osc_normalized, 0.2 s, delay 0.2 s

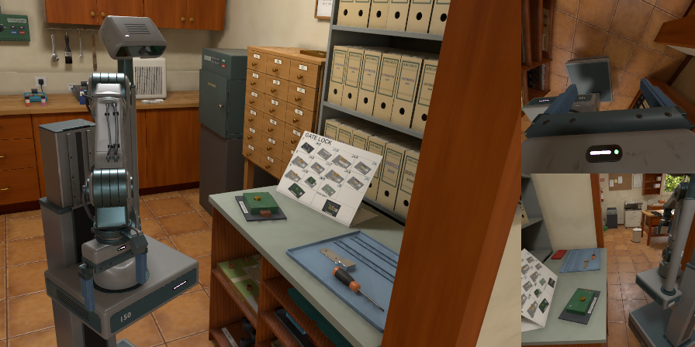R 352 -213 205, 0 0 -100, 0 -100 0, 110. Base. Camera 1005 -657 750, -54 76 -35, 80 60 7

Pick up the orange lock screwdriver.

[0.000, 0.000, 0.000, 0.000, 0.000, 0.000, -1.00, 0.165, 0.010, 0.206]
